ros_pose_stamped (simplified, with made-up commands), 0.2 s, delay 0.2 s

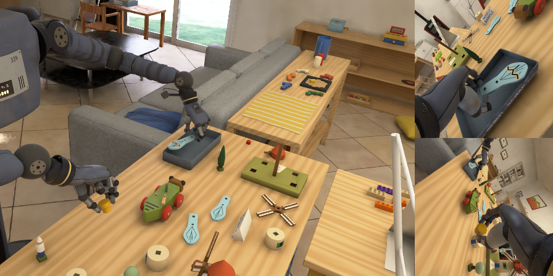R 488 -127 150, 39 9 -92, 25 95 20, 23, tips 16 28 124, 24 67 125, 6 66 125, -10 43 56, -22 42 51. L 512 452 50, -2 2 -100, -89 46 3, 12, tips 17 -28 107, 18 -64 108, 6 -45 63, -10 -43 56, -22 -42 51. Camera 912 -781 781, -24 84 -49, 94 33 11
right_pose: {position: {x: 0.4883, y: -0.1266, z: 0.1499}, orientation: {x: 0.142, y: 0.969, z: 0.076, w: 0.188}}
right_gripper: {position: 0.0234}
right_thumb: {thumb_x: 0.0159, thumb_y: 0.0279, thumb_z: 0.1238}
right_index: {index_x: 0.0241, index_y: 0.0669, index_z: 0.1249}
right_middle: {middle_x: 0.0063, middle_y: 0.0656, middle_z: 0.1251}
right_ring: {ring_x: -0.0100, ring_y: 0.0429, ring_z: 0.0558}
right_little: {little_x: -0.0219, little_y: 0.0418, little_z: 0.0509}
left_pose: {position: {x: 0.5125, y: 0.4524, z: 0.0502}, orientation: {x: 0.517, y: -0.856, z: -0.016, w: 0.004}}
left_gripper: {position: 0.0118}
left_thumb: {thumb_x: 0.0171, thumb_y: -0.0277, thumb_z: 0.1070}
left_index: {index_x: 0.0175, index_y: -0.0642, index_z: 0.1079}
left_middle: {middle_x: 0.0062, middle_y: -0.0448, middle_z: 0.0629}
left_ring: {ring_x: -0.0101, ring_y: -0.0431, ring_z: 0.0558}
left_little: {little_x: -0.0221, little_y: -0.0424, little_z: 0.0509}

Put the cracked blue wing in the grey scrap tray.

right_pose: {position: {x: 0.4881, y: -0.1266, z: 0.1500}, orientation: {x: 0.142, y: 0.969, z: 0.076, w: 0.189}}
right_gripper: {position: 0.0083}
right_thumb: {thumb_x: 0.0180, thumb_y: 0.0458, thumb_z: 0.1181}
right_index: {index_x: 0.0223, index_y: 0.0562, index_z: 0.1218}
right_middle: {middle_x: 0.0054, middle_y: 0.0585, middle_z: 0.1226}
right_ring: {ring_x: -0.0103, ring_y: 0.0424, ring_z: 0.0560}
right_little: {little_x: -0.0213, little_y: 0.0409, little_z: 0.0515}
left_pose: {position: {x: 0.5142, y: 0.4519, z: 0.0442}, orientation: {x: 0.521, y: -0.853, z: -0.012, w: 0.001}}
left_gripper: {position: 0.0000}
left_thumb: {thumb_x: 0.0184, thumb_y: -0.0392, thumb_z: 0.1023}
left_index: {index_x: 0.0196, index_y: -0.0522, index_z: 0.1021}
left_middle: {middle_x: 0.0062, middle_y: -0.0448, middle_z: 0.0628}
left_ring: {ring_x: -0.0102, ring_y: -0.0434, ring_z: 0.0556}
left_little: {little_x: -0.0218, little_y: -0.0424, little_z: 0.0508}
